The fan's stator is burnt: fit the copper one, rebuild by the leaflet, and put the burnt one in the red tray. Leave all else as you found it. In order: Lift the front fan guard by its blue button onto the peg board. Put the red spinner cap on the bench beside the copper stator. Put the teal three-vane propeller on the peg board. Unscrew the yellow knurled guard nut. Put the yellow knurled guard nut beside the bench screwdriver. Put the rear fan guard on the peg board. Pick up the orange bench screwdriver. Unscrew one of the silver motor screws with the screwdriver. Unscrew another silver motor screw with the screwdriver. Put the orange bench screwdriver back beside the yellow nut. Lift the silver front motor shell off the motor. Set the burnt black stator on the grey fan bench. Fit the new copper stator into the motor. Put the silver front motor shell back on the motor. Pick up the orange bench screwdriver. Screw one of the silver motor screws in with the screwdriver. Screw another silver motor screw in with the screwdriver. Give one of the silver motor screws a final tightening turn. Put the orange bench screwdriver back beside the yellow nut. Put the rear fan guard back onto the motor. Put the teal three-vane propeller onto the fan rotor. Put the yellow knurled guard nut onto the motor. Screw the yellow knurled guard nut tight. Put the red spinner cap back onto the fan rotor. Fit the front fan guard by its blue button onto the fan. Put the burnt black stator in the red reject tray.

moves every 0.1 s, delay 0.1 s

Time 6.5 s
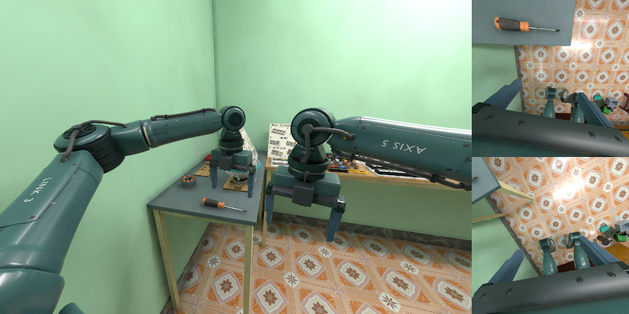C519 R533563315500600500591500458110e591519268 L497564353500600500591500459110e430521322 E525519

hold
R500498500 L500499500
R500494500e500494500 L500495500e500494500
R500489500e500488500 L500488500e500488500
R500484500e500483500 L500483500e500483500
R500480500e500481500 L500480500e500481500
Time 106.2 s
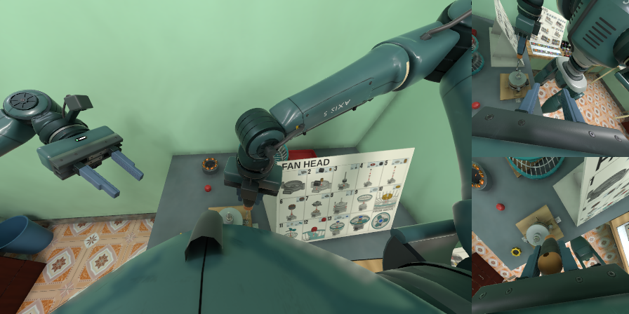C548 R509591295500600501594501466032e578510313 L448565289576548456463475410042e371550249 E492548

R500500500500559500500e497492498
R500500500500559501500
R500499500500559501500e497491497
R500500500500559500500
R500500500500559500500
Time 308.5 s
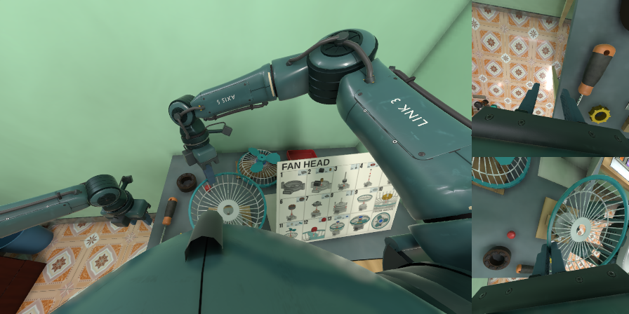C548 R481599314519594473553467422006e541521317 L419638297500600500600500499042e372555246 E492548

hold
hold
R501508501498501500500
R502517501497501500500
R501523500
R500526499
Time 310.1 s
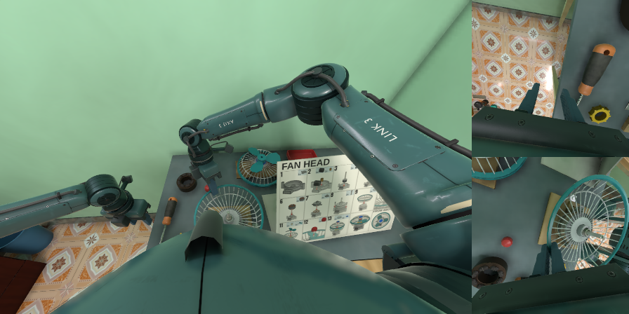C548 R482617314518594470553465423006e538533317 L419638297500600500600500499042e372555246 E492548

hold
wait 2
R500500500500500500540 L500500500500500500520
R500500500500500500540
R500500500500500500540
R500500500500500500535
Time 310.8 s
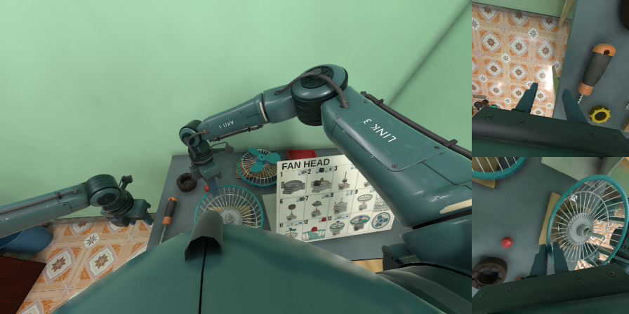C548 R482617314518594470553465422017e538533317 L419638297500600500600500499053e372555246 E492548

hold
hold
hold
hold
R500492500 L507499497500507500500
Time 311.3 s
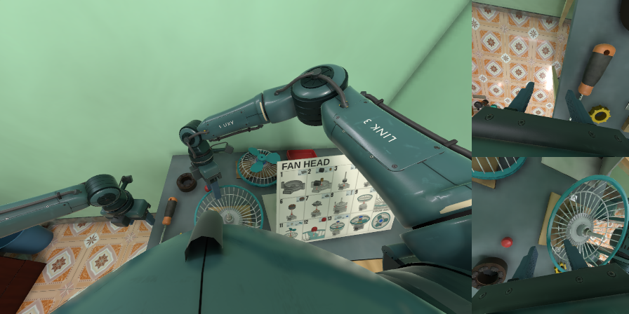C548 R482617314518594470553465422052e538533317 L419638297500600500600500499062e372555246 E492548

R500478500 L519497492500519500500e503500508
R504468504500496501500 L528495489500528500500e504500512
R511464511501491504500 L532494488500532500500
R520474520501486507500 L533495487500533500500
R528493529502482508500 L532495487500533500500
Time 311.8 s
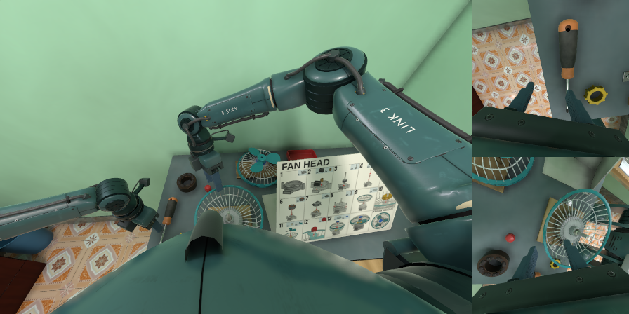C548 R484605317517595473559468426052e543525318 L430636293500600500593500462062e373556251 E492548

R533508534503480508500 L532495487500533500500
R534513534503479508500 L533494488500533500500
R534514534503479507500e529505500 L532495488500532500500
R534514535504479507500 L530495488500531500500
R534513535505479507500 L522496491500523500500e513502519
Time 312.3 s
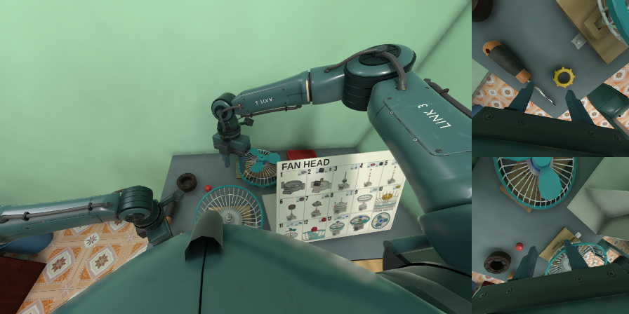C548 R503608336510598484588484456052e564526319 L449633285500600500547500412062e381561264 E492548

R534514534505479506500 L511498495500511500500
R534513534505479505500
R533513534505479505500
R531512531505480504500
R527511527505483503500
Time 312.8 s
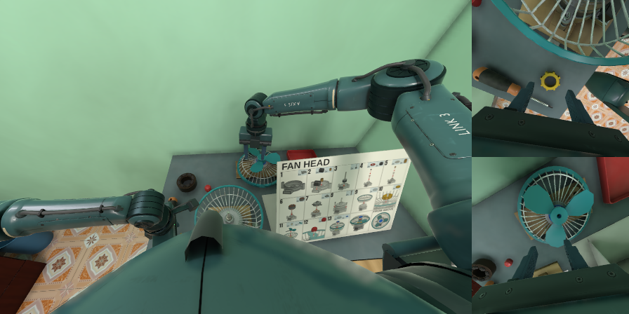C548 R521615356502600495600497493052e577532317 L454632283500600500532500405062e383561266 E492548

R518507519504488502500
R508503508
R501500502
hold
hold
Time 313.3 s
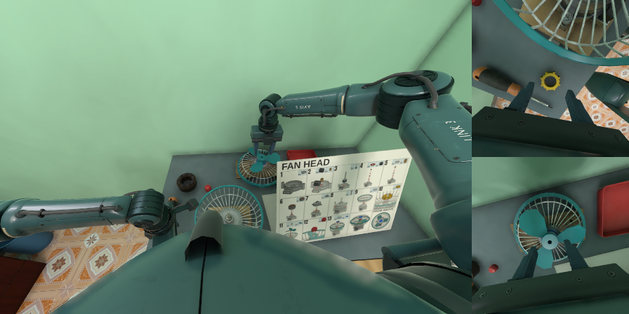C548 R528618362500600500600500507052e580534316 L454632283500600500533500405062e383561266 E492548

hold
R499508500 L500514500
R499516501 L501528501
R500517501 L501530501
R500513500 L501523500
R500507500 L500513499
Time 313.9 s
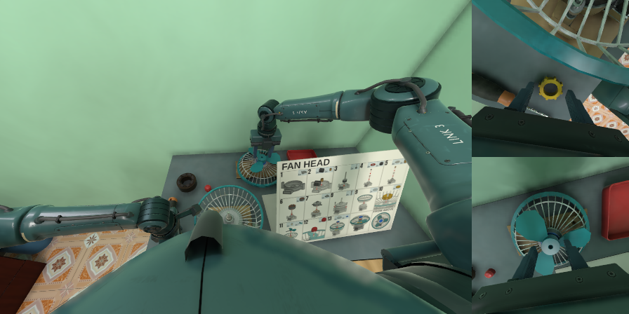C548 R527623362500600500600500507052e578537317 L454643284500600500533500405062e385565266 E492548

hold
R500500500
hold
R500500500500500500460 L500500501500500500460
R500500500500500500460 L500500500500500500460
R500500500500500500460 L500500500500500500460
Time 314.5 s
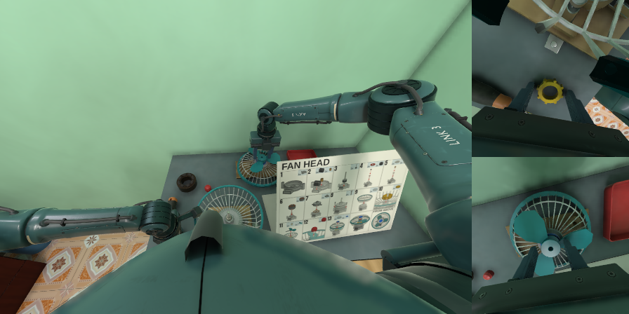C548 R527625363500600500600500507042e578538317 L454645284500600500533500405057e385567266 E492548

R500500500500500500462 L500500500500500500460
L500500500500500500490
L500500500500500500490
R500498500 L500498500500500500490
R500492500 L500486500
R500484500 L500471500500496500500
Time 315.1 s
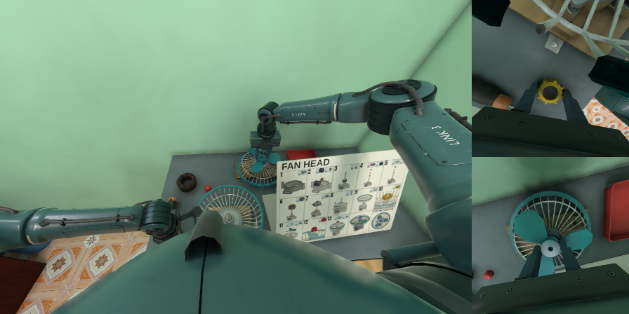C548 R527624362500600500600500507037e578537317 L454644283500600500533500405050e385566266 E492548

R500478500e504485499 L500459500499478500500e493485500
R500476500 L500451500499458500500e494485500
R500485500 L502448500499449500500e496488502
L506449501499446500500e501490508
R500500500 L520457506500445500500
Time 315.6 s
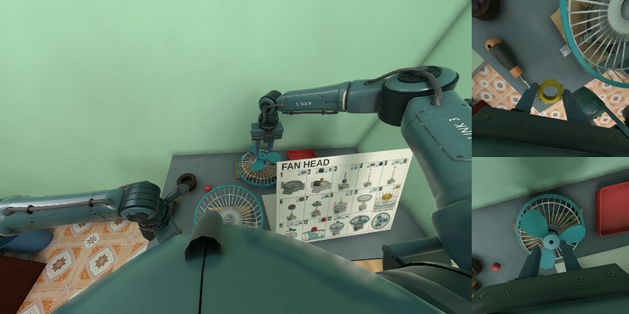C548 R527615363500600500600500507031e580532316 L455619284500600500582500443050e382558267 E492548

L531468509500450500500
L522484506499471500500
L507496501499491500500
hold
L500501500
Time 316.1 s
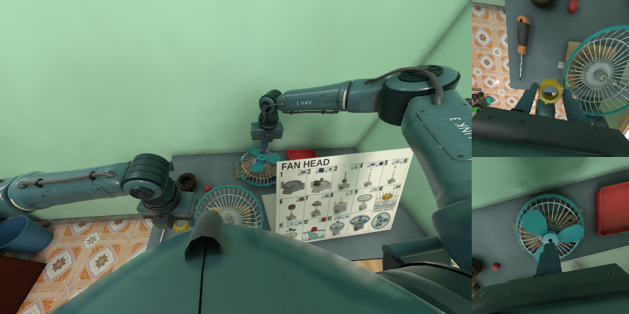C548 R527615363500600500600500507000e580532316 L464608286500600500600500497050e390560275 E492548

hold
R500500500500500500540 L500500500
R500500500500500500540
R500500500500500500540
R500500500500500500540
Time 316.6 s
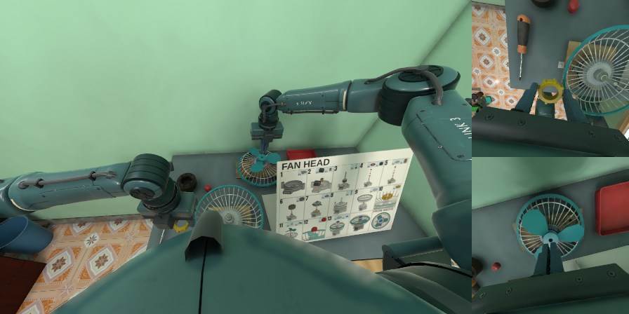C548 R527615362500600500600500507008e580532316 L464608286500600499600500497050e390560275 E492548

R500500500500500500535
hold
hold
hold
R500501500 L501499500500499500500
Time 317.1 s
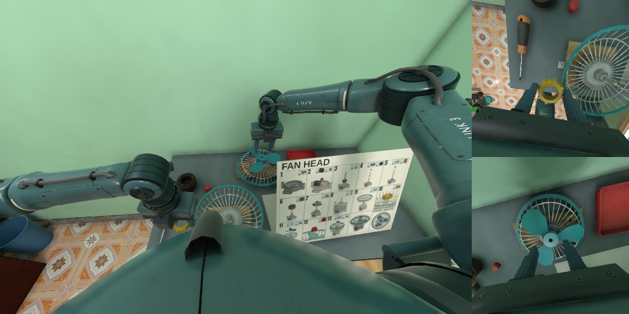C548 R527615363500600500600500507052e580532316 L464608286500600500600500497050e390560275 E492548

R500505500 L510498502500490500500
R501510499 L520496505500479500500
R501509499 L526494507500473500500
L529493508500469500500e530500523
L530494508500469500500e529492524
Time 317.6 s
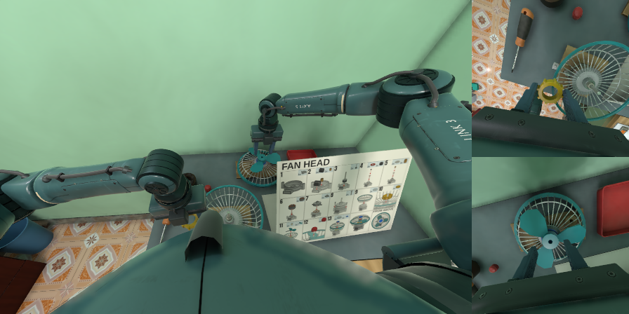C548 R527618362500600500600500507052e580534316 L473606289500600499595500530050e401562284 E492548

L530494508500469500500e529494521
L530494508500468499500e529491519
L530493508501468499500e528491517
L529493508501469500500
L527494507500471500500
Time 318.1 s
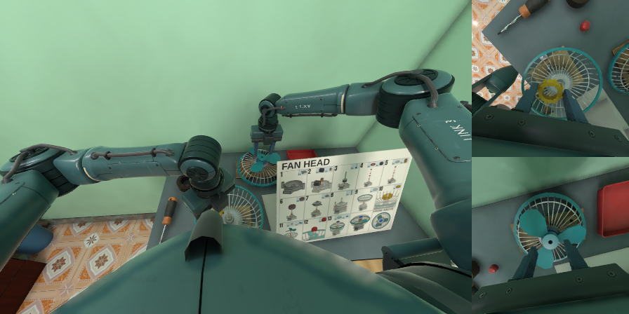C548 R528618362500600500600500507052e580534316 L489602293500600500562500579050e417558294 E492548

L517497505500482499500
L506499502500494499500
hold
hold
hold
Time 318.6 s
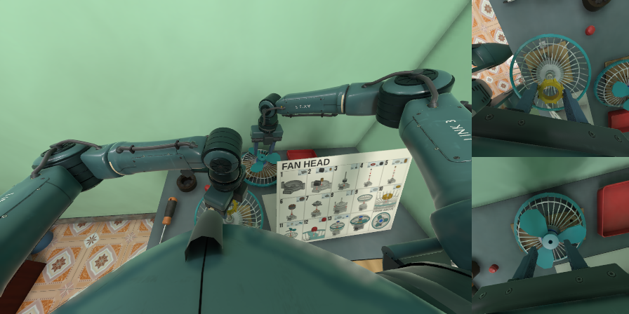C548 R528617362500600500600500507052e580534316 L495601295500600500543500590050e421559296 E492548

R500508500 L499517499
R500516500 L499534499
R500517501 L500539500
R500513500 L500535500
R500507500 L500522500
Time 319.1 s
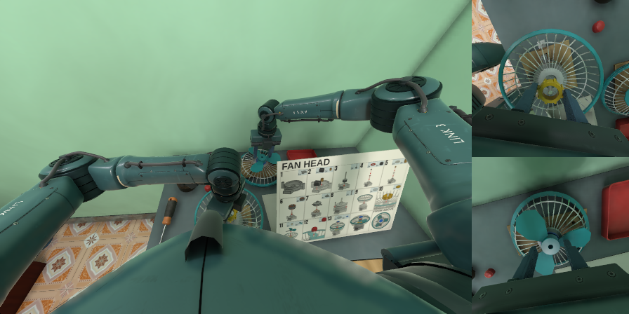C548 R527624362500600500600500507052e578537317 L495616295500600500543500590050e420566292 E492548

hold
R500500500 L500500500
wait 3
L500502500
L499504500
L499505500
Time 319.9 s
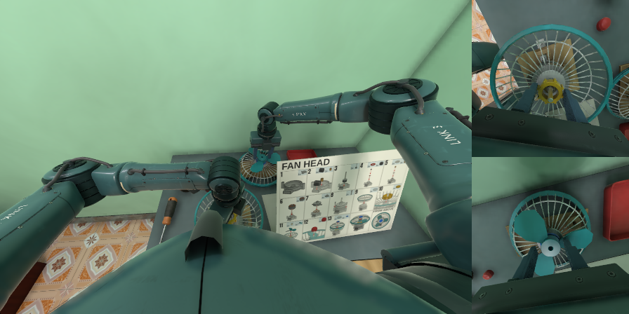C548 R527625362500600500600500507052e578538317 L495618295500600500543500590050e420567292 E492548

L500504500
L500504500
L500504500
L500504500
L500504500
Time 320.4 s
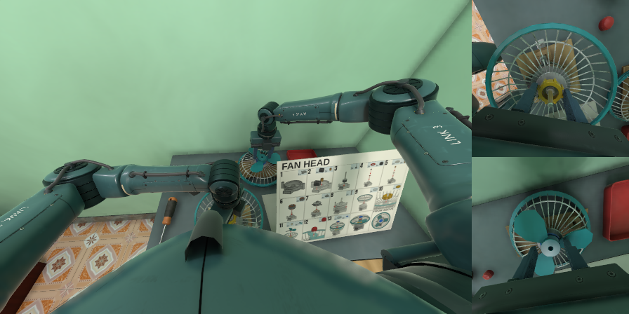C548 R527624362500600500600500507052e578538317 L495621295500600500543500590050e420569291 E492548

hold
hold
R500500500500499500460
R500500500500499500460
R500500500500500500460
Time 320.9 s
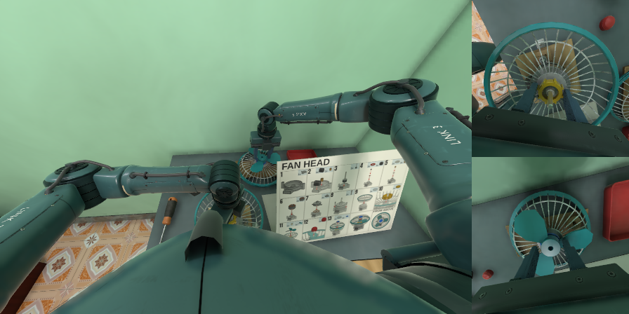C548 R527624362500600500600500508038e578538317 L495621295500600500543500590050e420569291 E492548

R500500500500500500462
hold
hold
R500496500 L500503500500513500500
R500488501 L500503500500537500500
R500480501 L500504500501554500500e500484507
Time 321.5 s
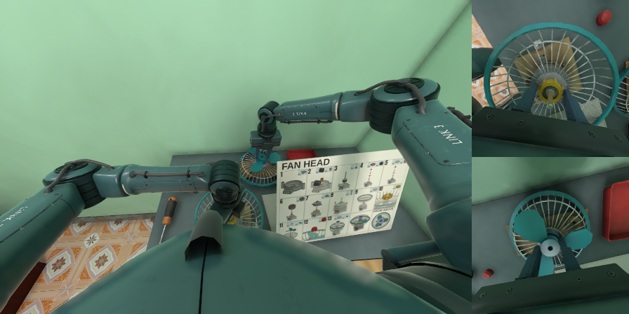C548 R527623362500600500600500508037e578537317 L495621295500600499557500582050e420568292 E492548

R500476500 L500504499501558500500e500483507
R500481500 L500504499500559500500e501485506
R500491500 L500504499500560500500e501485506
R499498500 L500504499500559500500
L500504499500559500500
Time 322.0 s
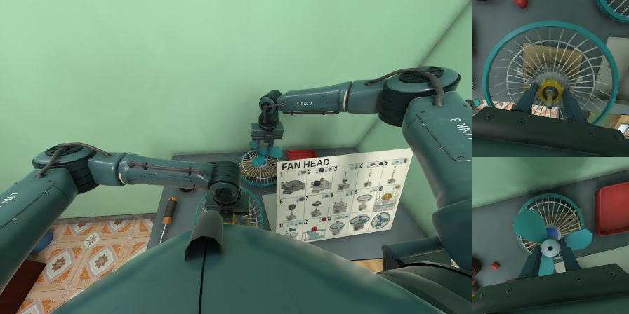C548 R527615362500600500600500508037e580533316 L495622295500600500597500476050e421558296 E492548

L500504499500560500500
L500504499500560500500
L500504499500560500500e504485505
L500504499500560500500
L499504499500560500500
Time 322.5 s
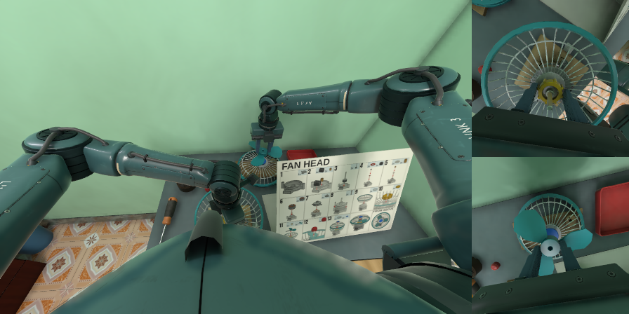C548 R527614362500600500600500508037e580532316 L495621295500600500532500405050e422551298 E492548

L499504499500560500500
L499504499500559500500
L499504499501559500500e506487503
L499504500501559500500
L499504500500560500500
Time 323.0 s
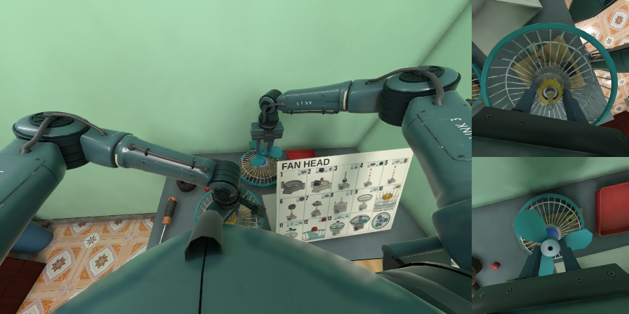C548 R527614362500600500600500508037e580532316 L495622295500600500428500431050e423545300 E492548

L499504500500560500500
L499504500501560500500
L499504500501560500500
L499504500500559500500e507489502
Re500498500 L499504500500547500500e505490502
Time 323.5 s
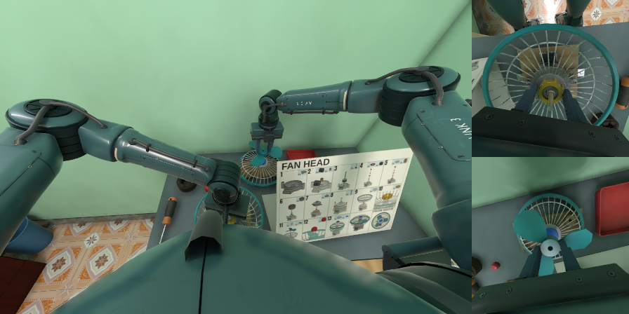C548 R527614362500600500600500508037e580532316 L495622295500600500406500535050e425539301 E492548

L499504500500522500500e501499500
L500504499500506500500
hold
hold
L500500500
hold
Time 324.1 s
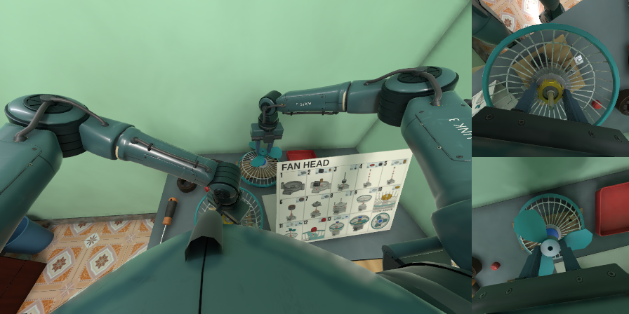C548 R527615362500600500600500508037e580533316 L495623295500600500421500562050e426538301 E492548

hold
hold
L500500500500500500510
L500500500500500500508
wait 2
L500501500500491500500
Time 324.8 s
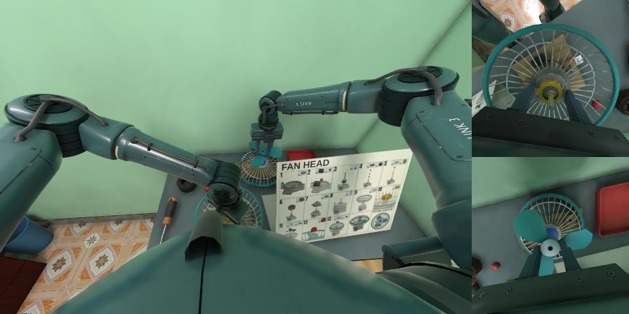C548 R527615362500600500600500508037e580532316 L495623295500600500421500562058e426538301 E492548

L500502500500468500500
L500503500500449500500
L500502500500443500500
L499500500500441500500e496510498
L500499500500441500500
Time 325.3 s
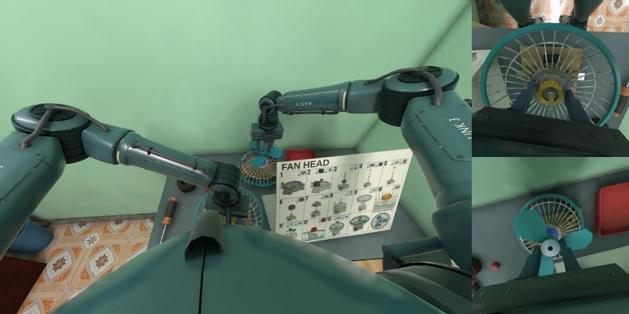C548 R527615362500600500600500508037e580532316 L495624295500600500401500489058e424543300 E492548

L500500500500441500500
L500500500500441500500e497510498
L500500500500442500500
L500500500500441500500
L500500500500441500500e497511497
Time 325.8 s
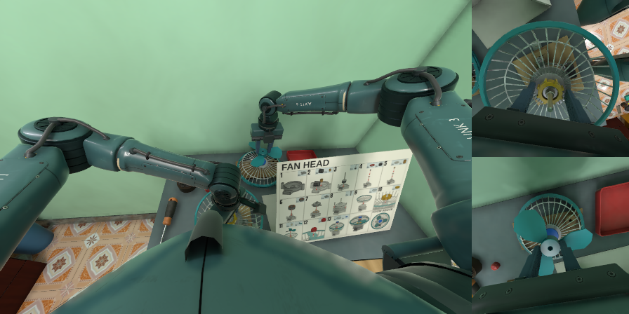C548 R527615362500600500600500508037e580533316 L495623295500600500456500410058e423548299 E492548

L500500500500441500500
L500500500500441500500
L500500500500441500500
L500500500500441500500e497512496
L500499500500441499500
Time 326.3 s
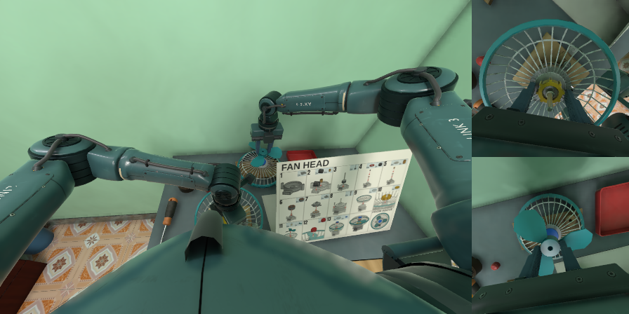C548 R527616362500600500600500508037e580533316 L495623295500600500562500421058e421556297 E492548

L501499500500441499500
L500500499500441500500
L500500500500441500500e499514495
L500500500500441500500
L500500500500441500500
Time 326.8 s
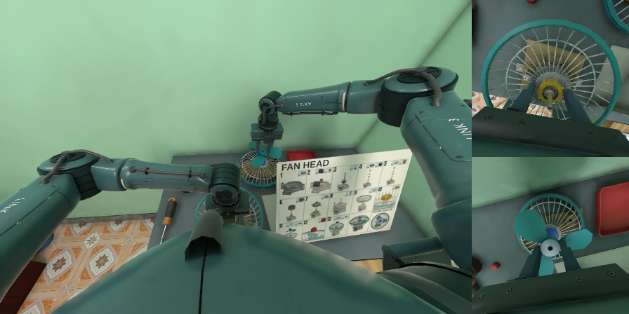C548 R527616362500600500600500508037e580533316 L495623295500600500598500522058e420563294 E492548

L500500500500441500500e500516492
L500500500500451500500
L500500500500474500500
hold
hold
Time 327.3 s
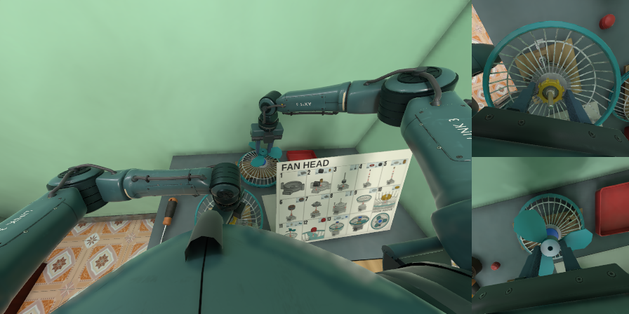C548 R527616362500600500600500508037e580533316 L495623295500600500543500590058e420571290 E492548

L500500500500500500460
L500500500500500500460
L500500500500500500460
L500500500500500500490
L500500500500502500490
